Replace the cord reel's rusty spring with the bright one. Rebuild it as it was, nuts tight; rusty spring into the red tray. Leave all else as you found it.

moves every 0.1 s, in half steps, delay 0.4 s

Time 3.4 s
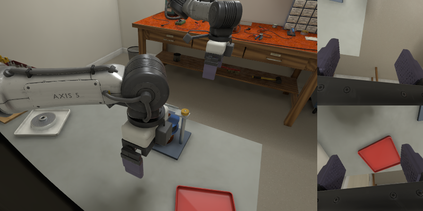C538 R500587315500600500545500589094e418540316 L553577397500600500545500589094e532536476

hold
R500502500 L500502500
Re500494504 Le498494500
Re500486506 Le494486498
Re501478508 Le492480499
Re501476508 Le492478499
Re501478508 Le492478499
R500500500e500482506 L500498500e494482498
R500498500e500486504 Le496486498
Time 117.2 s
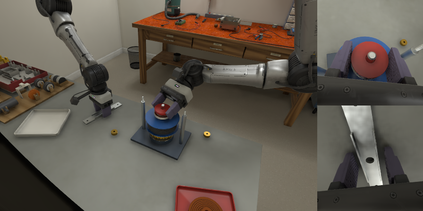C538 R446635407500600500426500567046e403536453 L508601371437547438430500571056e608557365

R500500502500500500460
hold
hold
R500492500 L506498506
R500480500 L513494513
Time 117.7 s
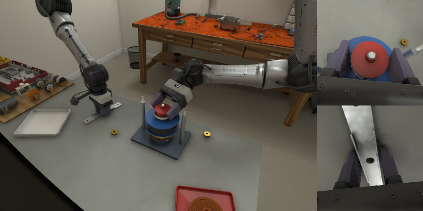C538 R446635407500600500426500567031e403536453 L508601371437547438430500571069e608557365

R504458498500502500500 L530490528
R510432495500504500500 L547484545
R523420488500514500500e484476507 L560486548504496498466
R537424479500526500500 L557498534509490491500
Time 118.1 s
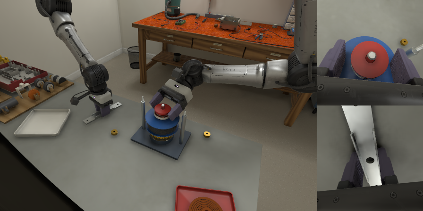C538 R446634407500600500426500567028e403536453 L508601371437547438430500571076e608557365

R546432470500536500500 L549512514515486487500
R554434470500538500500 L544520505519482483500
R554436470500538500500 L540524499523480480500
R554438470500538500500 L536526495525478480500e509490511
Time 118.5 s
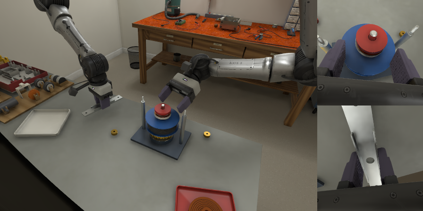C538 R449622407500600500429500570028e400531455 L517599379438548438429500571076e613552368

R554438470500540500500 L536526493525478482500
R556438470500538500500 L536526495525478482500
R558440468500538500500 L536526497527478484500
R560446465500538500500 L534526495527478486500
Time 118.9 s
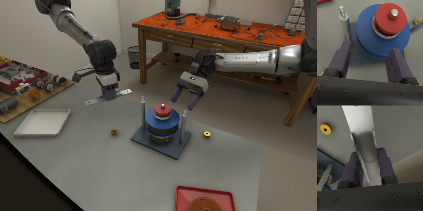C538 R459608401500600500450500586028e403535453 L527602381452563439421500562056e618548372

R565456463500538500500 L536526495527480486500
R571470461500538500500 L536524497527480486500
R575484458500538500500 L536524497527478488500
R577496456500538500500 L536524497529478490500
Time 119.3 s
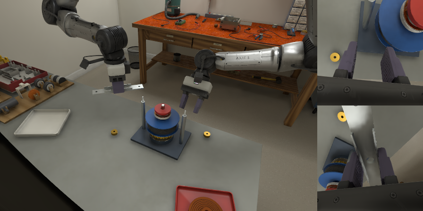C538 R470595394500600500476500597028e409544448 L534608380470578446412500548042e619546374

R577506458500538500500 L534524497529478490500
R577512458500538500500 L534524497529478492500
R573514460500538500500 L534524499530480494500
R571512461498536500500 L534524497530480494500
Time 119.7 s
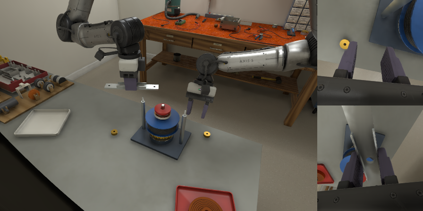C538 R485588386500600500504500600028e424557439 L541613379485590459406500534042e622544374

R558510468498528500500 L530522498530480494500
R538506477500520500500 L526520500528480496500
R519504489500510498500 L522516500522484498500
R510502495500504498500 L518512499516490499500
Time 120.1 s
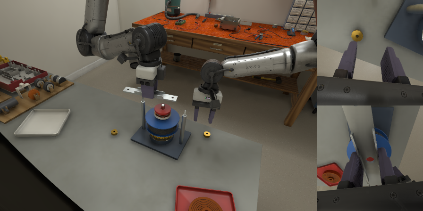C538 R501590378500600501531499595028e443566431 L549618379495597477402500519042e624543371

L508506499508494499500
hold
hold
R498502502
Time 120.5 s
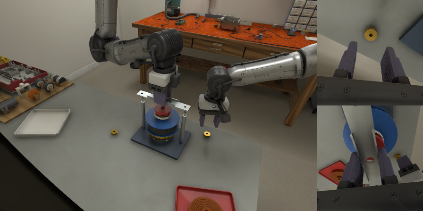C538 R510592373500600500545500589028e454569428 L554622379500600496400500506042e627541366

R500506500
R500514500
R500518500
R498522500
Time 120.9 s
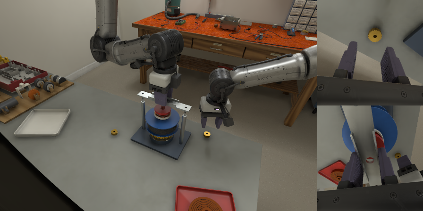C538 R510592373500600500546500589028e455569428 L555623379500600500400500503042e628541365

R500522500
R500520500
R500516500498498500516
hold
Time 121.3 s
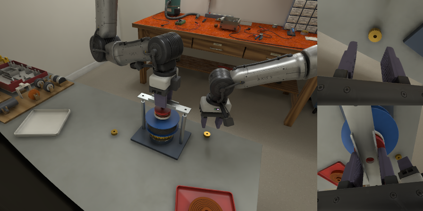C538 R510594373500600500546500589028e454569429 L555623378500600500400500503042e628541365

R500502500
R500502500500500500500
hold
hold
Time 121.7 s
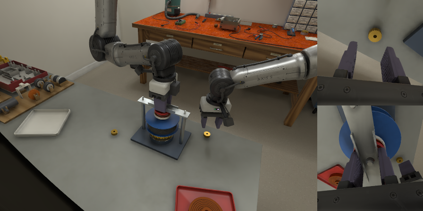C538 R510599373500600500545500589028e453569429 L555623379500600500400500503042e628541365

R500496500 L502500500502496500500
R500486500 L502500500502472500500
R500472500 L500500500500444500500
R494454500 L498500504500414500500
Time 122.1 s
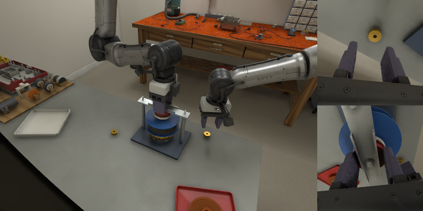C538 R510599373500600500545500589044e453569430 L555623378500600500400500503042e628541365

R486444501500496500500 L498500502500394500500e490472601
R472458500500484500500 L500500500500386500500
R460480501502472502500 L500500500498386500500
R450496500500464502500 L500500500498386500500e455464616
